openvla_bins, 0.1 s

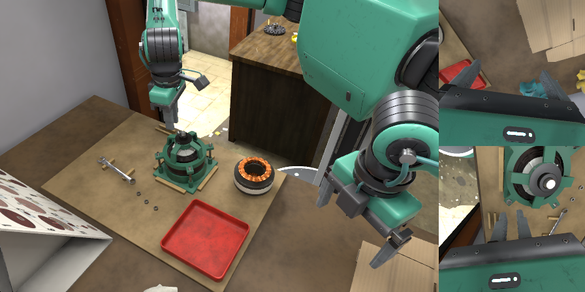R -122 -63 792, -2 72 69, -26 66 -70, 18. L 208 132 492, -2 72 70, 46 62 -63, 110. Base. Camera 1446, 2 -72 -69

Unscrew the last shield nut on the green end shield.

132 128 127 128 135 136 42 128 128 128 128 128 128 255 128 128 128
